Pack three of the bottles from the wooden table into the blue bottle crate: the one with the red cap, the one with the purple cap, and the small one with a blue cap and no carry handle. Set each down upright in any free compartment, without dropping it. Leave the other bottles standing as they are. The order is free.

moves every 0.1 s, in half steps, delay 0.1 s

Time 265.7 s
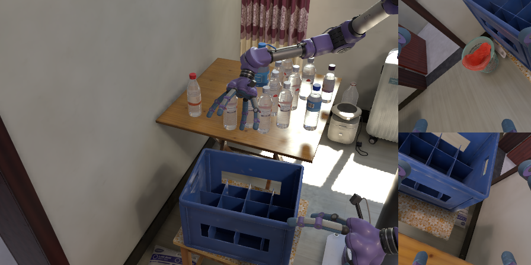C537 R527707547464568437418510557195t500390679i609500679m500609679r391500679 L569706393421554529533498594196t500610679i610500679m500390679r390500679

hold
E500489
E500464
E501434
E501412
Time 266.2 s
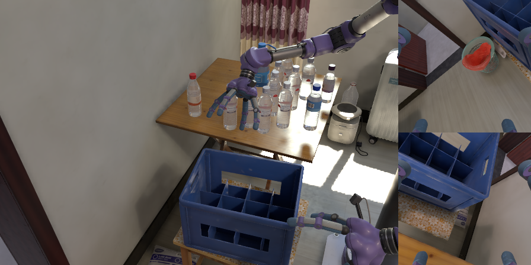C537 R527707547464568437418510557195t500390679i609500679m500609679r391500679 L570706393421554529533498594196t500610679i610500679m500390679r390500679

E501411
E501432
hold
hold
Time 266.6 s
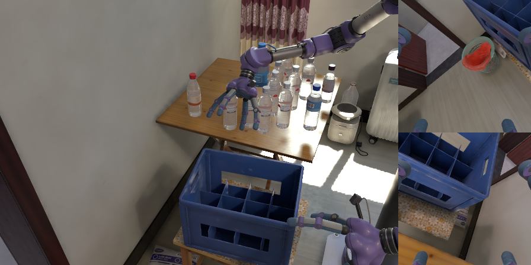C537 R527707547464568437418510557195t500390679i609500679m500609679r391500679 L570706393421554529533498594196t500610679i610500679m500390679r390500679

hold
hold
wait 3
Rt500504500i493500501m500493501r507500501
Rt500529508i481500505m500481505r519500505
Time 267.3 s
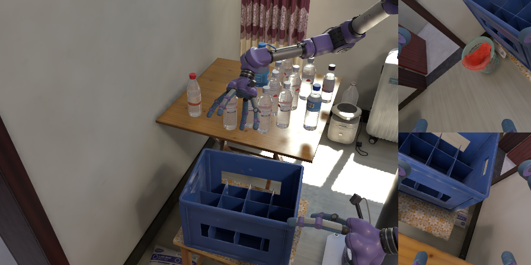C537 R527707547464568437418510557195t500391679i609500679m500609679r391500679 L570706393421554529533498594196t500610679i610500679m500390679r390500679

Rt500529508i481500505m500481505r519500505
Rt500529506i481500504m500481504r519500504
Rt500517502i481500503m500481503r519500503
Rt500511500i481500502m500481502r519500502
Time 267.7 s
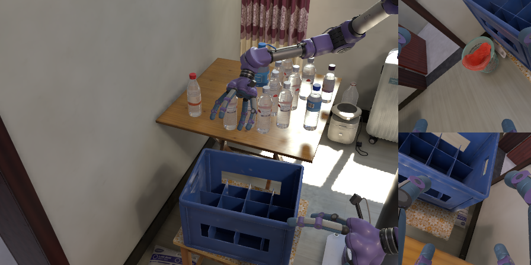C537 R527707547464568437418510557144t500424687i587500684m500587684r413500684 L570706393421554529533498594196t500610679i610500679m500390679r390500679

Rt500508499i481500501m500481501r519500501
Rt500507498i481500500m500481500r519500500
Rt500509497i481500499m500481499r519500499
Rt500511496i484500498m500481498r516500498
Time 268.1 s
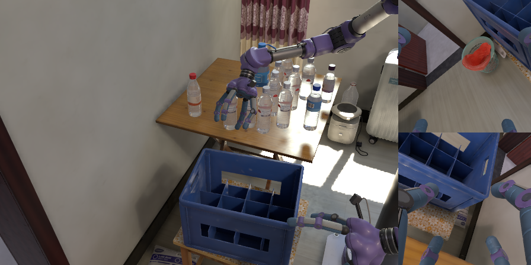C537 R527707547464568437418510557109t500435686i564500686m500564686r436500686 L570706393421554529533498594196t500610679i610500679m500390679r390500679

Rt500512496i489500498m500482497r511500498
Rt500512495i492500497m500482496r508500497
R500498500i494500497m500482495r506500497
R502486495502496499500i494500497m500483494r506500497
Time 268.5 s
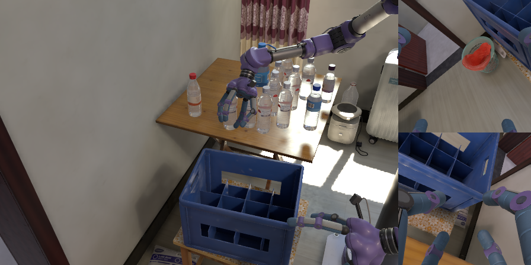C537 R527707547464568437418510557071t500450680i549500683m500541682r451500683 L570706393421554529533498594196t500610679i610500679m500390679r390500679

R508468488504492499500i495500497m500483493r505500497
R514444480506484500500i496500498m500484493r504500498
R522426479508478499500m500484492
R533412481512474498500m500485491
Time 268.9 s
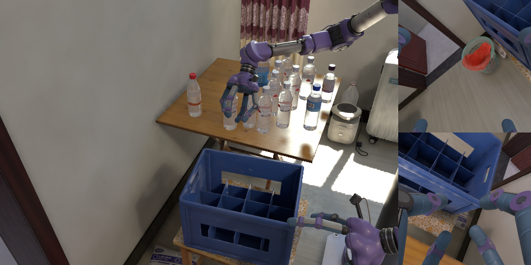C537 R529698544469570436414508550049t500453679i543500679m500521674r457500679 L570706393421554529533498594196t500610679i610500679m500390679r390500679

R545408485516470496500m500485491
R557414493519468495500m500486490
R565426501521468492500m500487489
R573442511522470489500m500487489
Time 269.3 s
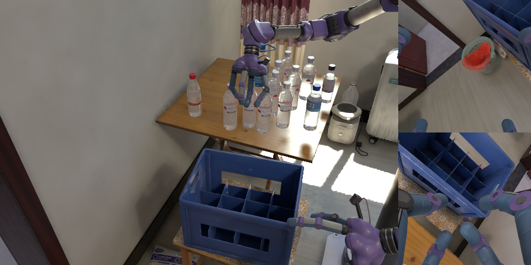C537 R540680542484579441405505532031t500453679i543500679m500503663r457500679 L569706393421554529533498594196t500610679i610500679m500390679r390500679

R577458517523470487500m500488488
R583472521524470484500m500489488
R587480526523472482500m500489487
R591490531523474481500m500490487
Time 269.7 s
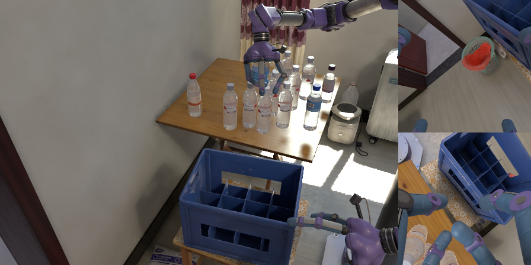C537 R558672546502589454401510513016t500453679i543500679m500489648r457500679 L569706393421554529533498594196t500610679i610500679m500390679r390500679

R593496535524474480500m500491487
R592502537524476478500m500492486
R591506542524476478500m500492486
R591510546524476478500m500494487
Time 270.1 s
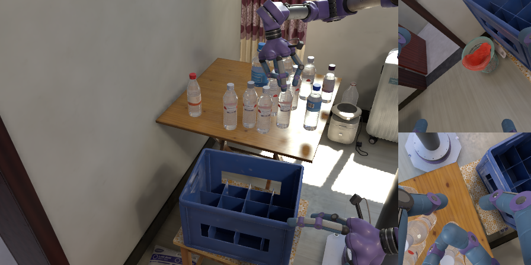C537 R578672554521593471402522498005t500453679i543500679m500478632r457500679 L570706393421554529533498594196t500610679i610500679m500390679r390500679

R590514549526476477500m500497490
R589520553525476475500m500499492
R584526556523478476500m500500494
R578528558521480477500m500501494
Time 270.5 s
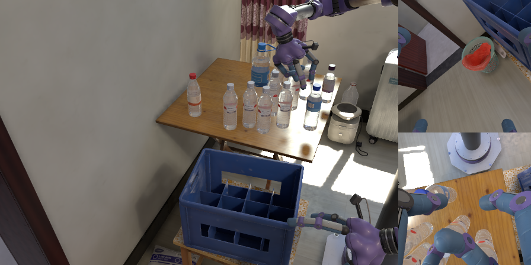C537 R597675564539592493408538487001t500453679i543500679m500473619r457500679 L570706393421554529533498594196t500610679i610500679m500390679r390500679

R568526553520484479500m500501495
R551522543515488483500
R535516529510492487500
R520508518506496493500
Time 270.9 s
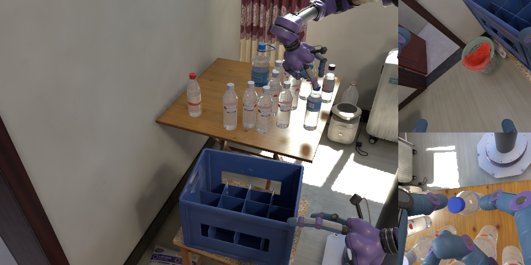C537 R610680575550586509416551483002t500453679i543500679m500474613r457500679 L570706393421554529533498594196t500610679i610500679m500390679r390500679

hold
hold
hold
R505508502
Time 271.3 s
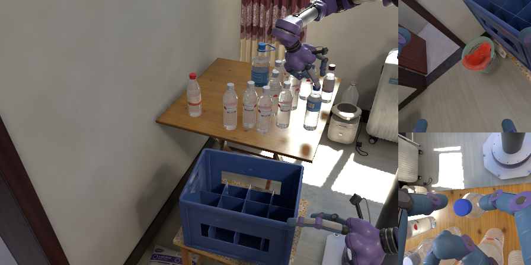C537 R611681576551585510416552483002t500453679i543500679m500474613r457500679 L570706393421554529533498594196t500610679i610500679m500390679r390500679

R510518503
R517530506
R523540508500498500500
R522544507
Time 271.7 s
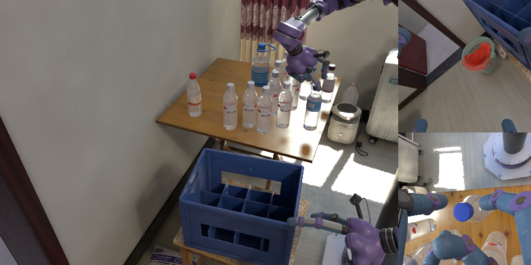C537 R615687577551585511417553483002t500453679i543500679m500474613r457500679 L569706393421554529533498594196t500610679i610500679m500390679r390500679

R518540502
R513532501
R509522501
R504510500
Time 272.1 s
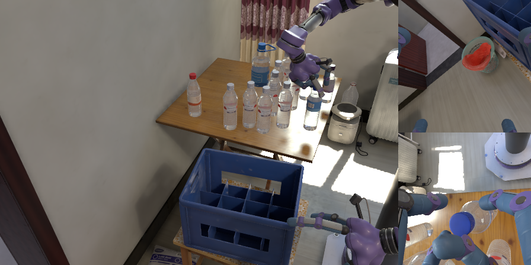C537 R618693578551585511417553482002t500453679i543500679m500474613r457500679 L570706393421554529533498594196t500610679i610500679m500390679r390500679

hold
hold
Ri491500501r509500501
Ri492500501r508500501
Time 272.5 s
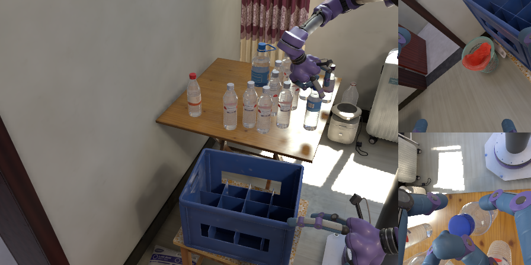C537 R618694578551585511417552482002t500453679i542500679m500474613r458500679 L570706393421554529533498594196t500610679i610500679m500390679r390500679

Ri483500494r517500494
Ri483500493r517500493
Ri484500493r516500493
Ri485500492r515500492
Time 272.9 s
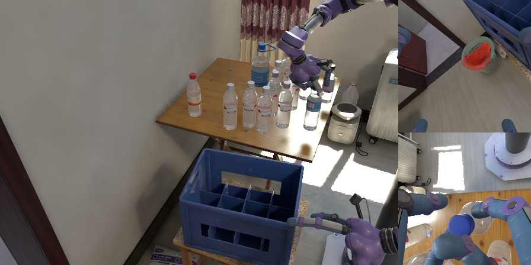C537 R618694578551585511417552482002t500453679i525500675m500474613r476500675 L570706393421554529533498594196t500610679i610500679m500390679r390500679

Ri485500491r515500491
Ri485500491r515500491
R500500500
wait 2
R500488500500496500500
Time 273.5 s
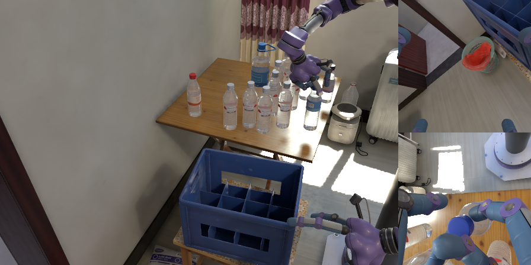C537 R618694578551585511417552482002t500453679i522500674m500474613r479500673 L570706393421554529533498594196t500610679i610500679m500390679r390500679

R500476500500490500500
R499458498500482500500
R499446498500482500500
R498452494500500496500
